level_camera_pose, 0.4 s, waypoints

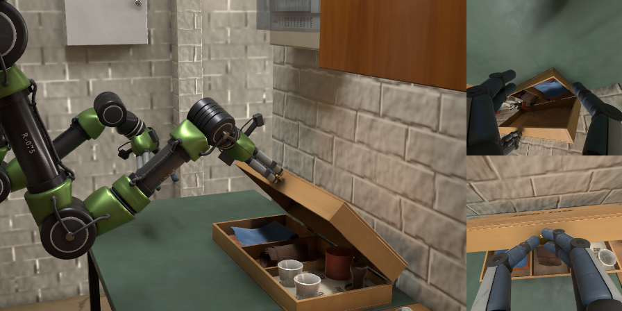R 90 352 1332, 72 64 28, 36 0 -93, 4, tips 0 -16 144, 12 4 146, -12 6 145. L -183 429 1554, 45 87 -21, 41 1 91, 89, tips 0 54 145, 12 -52 147, -12 -53 147. Base. Camera 586, 0 23 97, 100 0 0
R523588583572564528536500407004t500500500i500500500m500500500 L454607639545587479541501591089t500500500i500500500m500500500 B500500500

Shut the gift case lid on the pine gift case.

R518594581577557529536500407000t500512495i500488495m500491496 L454607639545587479541501591090t500500501
